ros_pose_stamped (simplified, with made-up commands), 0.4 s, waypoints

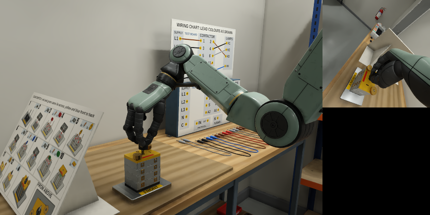R 527 288 170, 9 6 -99, -26 97 4, 10, tips 20 43 148, 31 70 150, 8 74 150, -13 52 67. Base. Camera -158 516 399, 91 -37 -19, -37 -93 2
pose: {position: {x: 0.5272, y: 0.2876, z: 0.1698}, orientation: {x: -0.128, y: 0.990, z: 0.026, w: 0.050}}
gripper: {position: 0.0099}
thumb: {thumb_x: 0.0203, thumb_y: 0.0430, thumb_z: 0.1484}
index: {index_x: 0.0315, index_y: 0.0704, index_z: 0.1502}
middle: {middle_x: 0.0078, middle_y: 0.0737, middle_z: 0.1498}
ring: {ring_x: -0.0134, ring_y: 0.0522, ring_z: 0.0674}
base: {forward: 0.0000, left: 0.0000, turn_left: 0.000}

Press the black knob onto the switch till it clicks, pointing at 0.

pose: {position: {x: 0.5276, y: 0.2870, z: 0.1646}, orientation: {x: -0.128, y: 0.990, z: 0.035, w: 0.055}}
gripper: {position: 0.0000}
thumb: {thumb_x: 0.0240, thumb_y: 0.0604, thumb_z: 0.1423}
index: {index_x: 0.0295, index_y: 0.0608, index_z: 0.1470}
middle: {middle_x: 0.0072, middle_y: 0.0623, middle_z: 0.1443}
ring: {ring_x: -0.0133, ring_y: 0.0523, ring_z: 0.0674}
base: {forward: -0.0001, left: 0.0000, turn_left: 0.000}
